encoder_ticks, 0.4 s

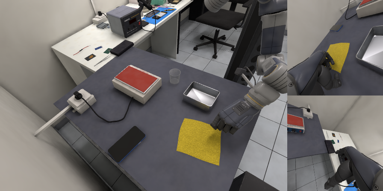R joints -59 80 55 112 -65 -100 -39, 469 -132 259, 0 0 -100, 100 0 0, 96, tips 15 -12 123, 21 106 124, 4 106 125, -13 107 122, -28 104 102. L joints 92 30 -37 92 41 -81 -31, 357 571 29, 5 1 -100, -96 -29 -5, 18, tips 17 -24 106, 17 -70 107, 6 -44 74, -10 -40 66, -22 -39 60. Torso joints 533. Camera 616 821 570, 3 -65 -76, -99 10 -13
1372,2956,2669,3322,1303,914,1605,96,15,-12,123,21,106,124,4,106,125,-13,107,122,-28,104,102,3100,2391,1632,3090,2514,1124,1692,18,17,-24,106,17,-70,107,6,-44,74,-10,-40,66,-22,-39,60,533

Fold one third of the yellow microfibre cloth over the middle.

1372,2956,2669,3322,1304,914,1605,96,15,-12,123,21,106,124,4,106,125,-13,107,122,-28,104,102,3088,2375,1652,3084,2503,1129,1675,18,17,-24,106,17,-71,108,6,-44,75,-10,-40,66,-21,-39,59,534
